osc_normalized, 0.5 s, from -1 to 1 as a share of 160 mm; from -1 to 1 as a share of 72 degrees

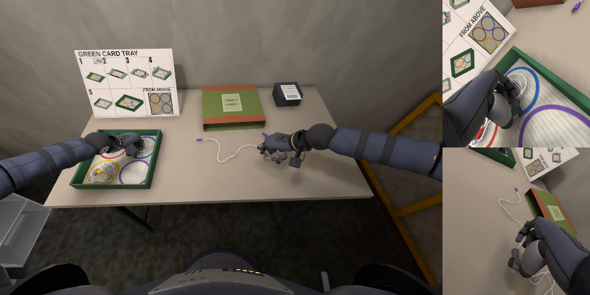R 490 -180 878, 0 0 -100, 63 78 0, 6, tips 17 32 106, 18 62 108, 7 43 74, -10 40 66, -21 39 59. L 570 356 802, 0 0 -100, -97 23 0, 0, tips 17 -37 106, 19 -53 108, 7 -45 63, -10 -43 56, -22 -42 51. Base. Head 0 54. Camera 123 0 1459, 58 0 -81, 0 -100 0

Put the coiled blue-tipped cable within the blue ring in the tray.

[0.000, 0.000, 0.000, 0.000, 0.000, 0.000, 0.87, 0.000, 0.000, 0.000, 0.000, 0.000, 0.000, 0.000, 0.000, 0.000, 0.000, 0.000, 0.000, 0.000, 0.000, 0.000, -0.030, 0.005, -0.005, 0.000, 0.000, 0.000, 0.99, 0.000, 0.000, 0.000, 0.000, 0.000, 0.000, 0.000, 0.000, 0.007, 0.001, 0.002, 0.008, 0.000, 0.000, 0.000, 0.000, 0.000, 0.000, 0.000, 0.000]
